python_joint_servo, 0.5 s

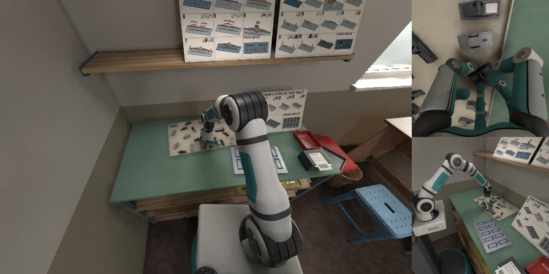R joints -18 43 95 0 42 -123, 601 178 23, 0 0 -100, -78 62 0, 33, tips 0 -25 146, 25 -8 108, 14 20 146, -14 20 146, -25 -9 108. Torso joints 652. Base. Camera 20 189 794, 64 1 -77, 1 -100 0
arm.servo_j([-0.318, 0.750, 1.659, -0.002, 0.734, -2.153])
arm.gripper.move(0.033)
arm.move_thumb(0.000, -0.025, 0.146)
arm.move_index(0.025, -0.008, 0.108)
arm.move_middle(0.014, 0.020, 0.146)
arm.move_ring(-0.014, 0.020, 0.146)
arm.move_little(-0.025, -0.009, 0.108)
torso.move(0.652)
base.move(0.000, 0.000, 0.000)

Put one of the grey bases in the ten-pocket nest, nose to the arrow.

arm.servo_j([-0.317, 0.749, 1.663, -0.002, 0.730, -2.153])
arm.gripper.move(0.015)
arm.move_thumb(0.000, -0.015, 0.146)
arm.move_middle(0.009, 0.013, 0.146)
arm.move_ring(-0.009, 0.013, 0.146)
arm.move_little(-0.026, -0.008, 0.109)
